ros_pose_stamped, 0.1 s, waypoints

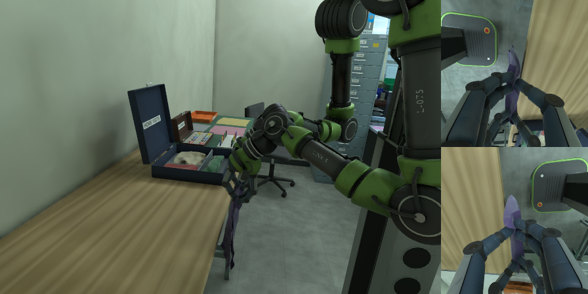R 342 -35 973, 11 8 -99, -99 -1 -11, 0, tips 0 -10 144, 12 7 145, -12 6 146. L 342 56 973, 11 -8 -99, 99 2 11, 0, tips 0 8 144, 12 -9 145, -12 -6 147. Base. Camera 291 768 1356, 14 -94 -31, -99 -16 5
right_pose: {position: {x: 0.3419, y: -0.0354, z: 0.9732}, orientation: {x: -0.710, y: 0.701, z: -0.012, w: 0.065}}
right_gripper: {position: 0.0000}
right_thumb: {thumb_x: 0.0000, thumb_y: -0.0104, thumb_z: 0.1441}
right_index: {index_x: 0.0115, index_y: 0.0068, index_z: 0.1455}
right_middle: {middle_x: -0.0115, middle_y: 0.0064, middle_z: 0.1461}
left_pose: {position: {x: 0.3419, y: 0.0558, z: 0.9731}, orientation: {x: 0.702, y: 0.709, z: 0.013, w: 0.067}}
left_gripper: {position: 0.0000}
left_thumb: {thumb_x: 0.0000, thumb_y: 0.0084, thumb_z: 0.1441}
left_index: {index_x: 0.0115, index_y: -0.0088, index_z: 0.1453}
left_middle: {middle_x: -0.0115, middle_y: -0.0063, middle_z: 0.1470}
base: {forward: 0.0000, left: 0.0000, turn_left: 0.000}

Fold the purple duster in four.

right_pose: {position: {x: 0.3518, y: -0.0337, z: 0.9532}, orientation: {x: -0.710, y: 0.700, z: -0.025, w: 0.078}}
right_thumb: {thumb_x: 0.0000, thumb_y: 0.0172, thumb_z: 0.1270}
right_index: {index_x: 0.0115, index_y: -0.0144, index_z: 0.1341}
right_middle: {middle_x: -0.0115, middle_y: -0.0167, middle_z: 0.1340}
left_pose: {position: {x: 0.3518, y: 0.0574, z: 0.9531}, orientation: {x: 0.702, y: 0.707, z: 0.025, w: 0.081}}
left_thumb: {thumb_x: 0.0000, thumb_y: -0.0194, thumb_z: 0.1263}
left_index: {index_x: 0.0115, index_y: 0.0124, index_z: 0.1343}
left_middle: {middle_x: -0.0115, middle_y: 0.0188, middle_z: 0.1322}
base: {forward: -0.0001, left: 0.0004, turn_left: 0.000}
